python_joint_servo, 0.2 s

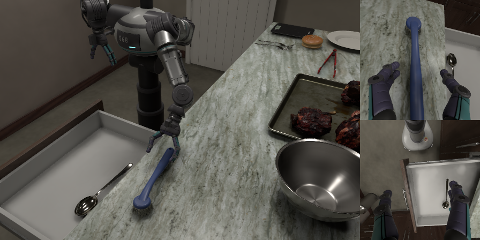R joints 148 0 52 97 -27 -65 -30, 276 11 173, 0 0 -100, 0 100 0, 83, tips 0 -50 96, 8 49 97, -8 49 97. L joints 117 10 -37 79 108 -39 -10, 481 378 60, 73 1 -68, 9 -99 9, 62, tips 0 37 96, 8 -36 97, -8 -36 97. Torso joints 360. Camera 990 727 632, -70 -40 -60, -50 87 0
right.servo_j([2.591, 0.003, 0.908, 1.694, -0.475, -1.134, -0.529])
right.gripper.move(0.083)
right.move_thumb(0.000, -0.050, 0.096)
right.move_index(0.008, 0.049, 0.097)
right.move_middle(-0.008, 0.049, 0.097)
left.servo_j([2.038, 0.175, -0.640, 1.372, 1.884, -0.688, -0.172])
left.gripper.move(0.062)
left.move_thumb(0.000, 0.037, 0.096)
left.move_index(0.008, -0.036, 0.097)
left.move_middle(-0.008, -0.036, 0.097)
torso.move(0.360)

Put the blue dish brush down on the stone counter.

left.servo_j([2.182, 0.131, -0.671, 1.542, 1.861, -0.711, -0.209])
left.gripper.move(0.063)
left.move_thumb(0.000, 0.038, 0.096)
left.move_index(0.008, -0.037, 0.097)
left.move_middle(-0.008, -0.037, 0.097)
